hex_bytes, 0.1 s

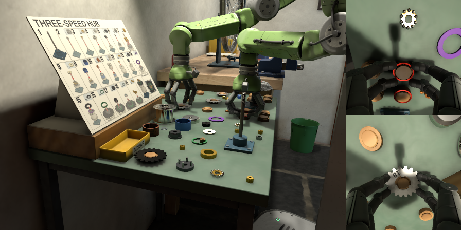R 33 286 1076, 0 100 0, -77 0 -64, 53, tips 18 -34 146, 18 35 146, -18 35 146, -18 -36 147. L 254 304 964, 0 100 0, -94 0 34, 24, tips 18 21 130, 18 -19 130, -18 -18 130, -18 18 130. Base. Camera 1111, 0 30 95, 100 -1 0

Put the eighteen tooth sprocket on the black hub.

8057D178E800800800B228008008008008008008008008008008008007EF80579A800800800ECE800800800800800800800800800800800800800800800
